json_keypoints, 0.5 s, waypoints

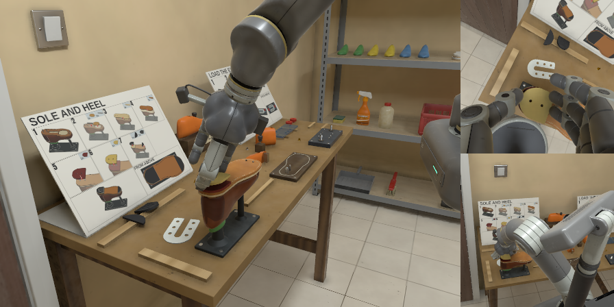R 570 112 185, 43 -14 -89, 16 -96 22, 40, tips 0 -35 176, 30 28 178, 0 29 177, -30 32 178. Base. Camera 327 727 471, 28 -89 -36, -96 -29 -2
{"arm": {"points": [517.8, 128.1, 292.1, 565.2, 140.9, 178.5, 574.6, 82.7, 191.9], "thumb": [0.0, -34.8, 175.8], "index": [30.3, 28.2, 177.7], "middle": [0.0, 29.0, 177.5], "ring": [-30.3, 32.5, 178.4]}, "base": [0.0, 0.0, 0.000]}

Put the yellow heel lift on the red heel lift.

{"arm": {"points": [518.1, 128.3, 284.7, 566.6, 134.2, 172.7, 573.7, 89.9, 182.9], "thumb": [0.0, -31.5, 175.0], "index": [30.3, 29.0, 177.9], "middle": [0.0, 29.1, 177.6], "ring": [-30.3, 26.5, 177.2]}, "base": [0.2, 0.0, 0.000]}
